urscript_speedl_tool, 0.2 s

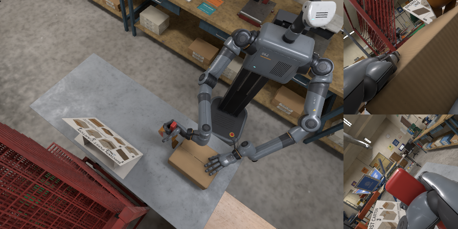R 10 997 361, -93 2 -36, -36 6 93, 24, tips 17 -7 123, 24 34 75, 6 33 75, -12 29 72. L 351 1247 242, -38 90 -21, 79 43 43, 27, tips 54 -104 74, 33 -143 97, 6 -153 102, -22 -145 97. Base. Camera 1299, 6 91 42, 100 -7 0

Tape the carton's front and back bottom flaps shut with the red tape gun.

speedl(in_tool([-0.031, -0.032, -0.020, 0.00, 0.02, -0.04]), a=5) # right
rq_move(190) # right
set_thumb([0.000, 0.000, 0.000]) # right
set_index([0.000, 0.000, 0.000]) # right
set_middle([0.000, 0.000, 0.000]) # right
set_ring([0.000, 0.000, 0.000]) # right
speedl(in_tool([0.000, 0.000, 0.000, 0.00, 0.00, 0.00]), a=5) # left
rq_move(222) # left
set_thumb([-0.006, -0.004, 0.003]) # left
set_index([0.000, 0.000, 0.000]) # left
set_middle([0.000, 0.000, 0.000]) # left
set_ring([0.000, -0.002, 0.005]) # left
set_base([0.000, 0.000, 0.00])
